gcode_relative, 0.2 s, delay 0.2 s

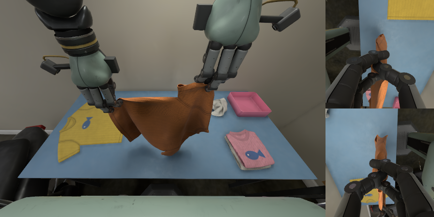R 354 -107 452, 0 1 -100, -100 -1 0, 0, tips 0 5 139, 23 -8 140, 0 17 149, -23 -9 140. L 352 150 374, 1 -1 -100, 100 0 1, 0, tips 0 -4 140, 23 7 140, 0 -16 149, -23 6 141. Base. Head 0 49. Camera 131 1 602, 66 0 -75, 0 -100 0

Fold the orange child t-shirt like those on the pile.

T1 G91 G1 X12.5 Y0.1 Z-7.0
T2 G91 G1 X13.0 Y0.6 Z-7.2 A0.5 B0.1 C0.5 S0.0
